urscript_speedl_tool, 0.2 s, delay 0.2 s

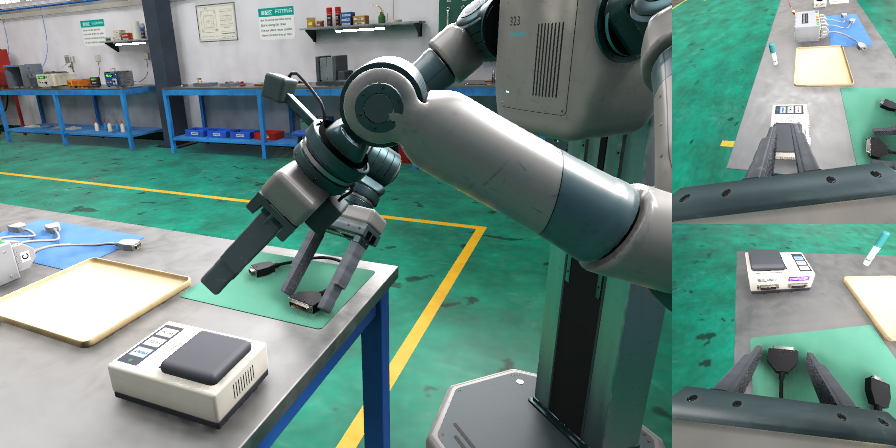R -64 382 727, -48 71 -51, -72 0 69, 78. L -135 231 501, -68 71 18, 26 0 97, 25. Camera 402, -1 34 94, 100 4 0

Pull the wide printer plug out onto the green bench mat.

speedl(in_tool([0.065, 0.000, -0.124, 0.00, 0.00, 0.00]), a=5) # right
rq_move(100) # right
speedl(in_tool([0.000, 0.000, 0.000, 0.00, 0.00, 0.00]), a=5) # left
rq_move(205) # left
